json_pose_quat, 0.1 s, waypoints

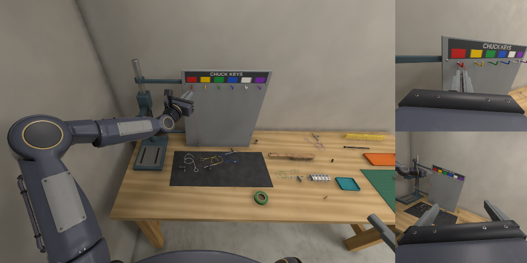R 174 -385 479, 98 18 -7, 20 -90 38, 110. L 696 37 405, 92 -40 1, -40 -92 0, 5. Base. Head 0 44. Camera 54 0 792, 72 0 -69, 0 -100 0
{"right": {"position": [0.174, -0.385, 0.479], "rotation": [0.071, 0.701, 0.208, 0.678], "gripper": 0.110}, "left": {"position": [0.696, 0.037, 0.405], "rotation": [0.144, 0.688, -0.142, 0.697], "gripper": 0.005}, "base": [0.000, 0.000, 0.000], "head": [0.001, 0.761]}

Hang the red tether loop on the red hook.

{"right": {"position": [0.174, -0.386, 0.479], "rotation": [0.071, 0.701, 0.208, 0.679]}, "left": {"position": [0.696, 0.037, 0.406], "rotation": [0.142, 0.692, -0.144, 0.693], "gripper": 0.000}, "head": [0.010, 0.746]}
